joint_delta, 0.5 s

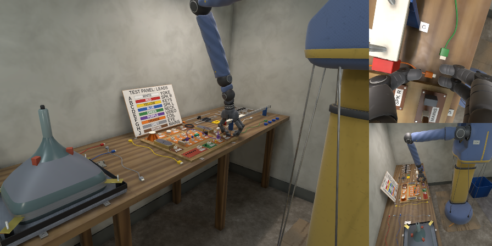R joints 7 89 -117 102 9 -14 -21, -153 -721 733, -19 0 -98, -33 94 6, 35, tips 0 -30 158, 15 28 160, -15 28 160. Torso joints 922. Base. Camera 960 194 1232, -59 -75 -29, -78 62 0

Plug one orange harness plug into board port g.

R499494501496497495509499t500500500i500500500m500500500 B500500500
